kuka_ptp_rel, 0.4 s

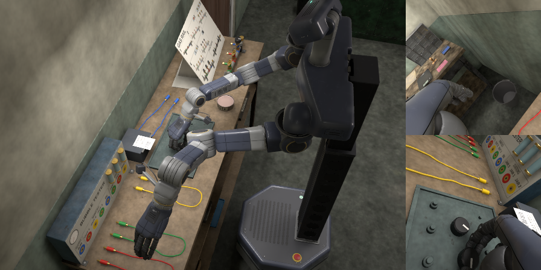R joints 15 46 -66 74 47 -59 -9, 529 45 27, 0 0 -100, 58 81 0, 25, tips 15 26 124, 23 66 125, 5 66 125, -10 40 62, -21 39 56. L joints 15 85 50 74 -62 -90 -13, 451 611 341, 0 -1 -100, -41 -91 1, 96, tips 15 12 123, 21 -106 124, 4 -106 125, -13 -107 122, -28 -104 102. Torso joints 646. Base. Camera 166 1071 1428, 16 -61 -78, -98 -21 -3

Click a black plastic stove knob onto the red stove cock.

R: PTP_REL {A1 4.31, A2 1.51, A3 1.54, A4 8.15, A5 -0.12, A6 -7.51, A7 3.18}
R: GRIP(10.3)
R: SET_ring({ring_x 0.1, ring_y 0.0, ring_z -2.8})
R: SET_little({little_x -0.4, little_y -0.2, little_z -1.6})
L: PTP_REL {A1 -0.06, A2 0.00, A3 -0.03, A4 0.12, A5 -0.02, A6 -0.05, A7 -0.05}
